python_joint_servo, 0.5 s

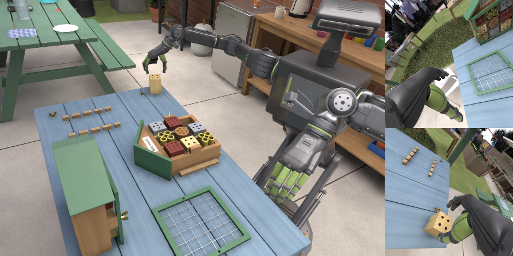R joints 106 123 -91 86 85 -64 -6, 207 -731 131, 1 1 -100, 85 -53 1, 70, tips 15 4 125, 24 89 125, 6 89 125, -10 40 66, -21 39 59. L joints 108 45 -84 109 -105 87 -117, 499 161 268, 0 0 -100, -100 0 0, 96, tips 15 12 123, 21 -106 124, 4 -106 125, -13 -107 122, -28 -104 102. Torso joints 357. Base. Camera 1025 323 771, -59 -55 -60, -72 69 8
right.servo_j([1.843, 2.140, -1.594, 1.501, 1.479, -1.117, -0.099])
right.gripper.move(0.070)
right.move_thumb(0.015, 0.004, 0.125)
right.move_index(0.024, 0.089, 0.125)
right.move_middle(0.006, 0.089, 0.125)
right.move_ring(-0.010, 0.040, 0.066)
right.move_little(-0.021, 0.039, 0.059)
left.servo_j([1.878, 0.790, -1.461, 1.902, -1.836, 1.523, -2.035])
left.gripper.move(0.096)
left.move_thumb(0.015, 0.012, 0.123)
left.move_index(0.021, -0.106, 0.124)
left.move_middle(0.004, -0.106, 0.125)
left.move_ring(-0.013, -0.107, 0.122)
left.move_little(-0.028, -0.104, 0.102)
torso.move(0.357)
base.move(0.000, 0.000, 0.000)

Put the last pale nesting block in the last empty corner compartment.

right.servo_j([1.849, 2.145, -1.610, 1.472, 1.489, -1.097, -0.138])
right.move_index(0.024, 0.090, 0.125)
right.move_little(-0.021, 0.039, 0.060)
